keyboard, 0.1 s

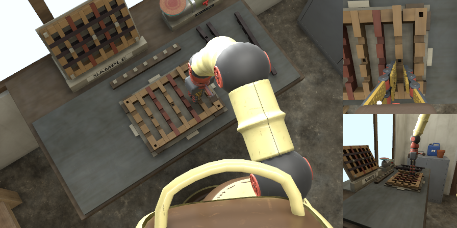R 79 1418 480, -1 100 -1, 83 1 55, 15. Camera 1479, -1 96 28, 100 1 0

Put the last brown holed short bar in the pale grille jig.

> a1 f1 w1 x15
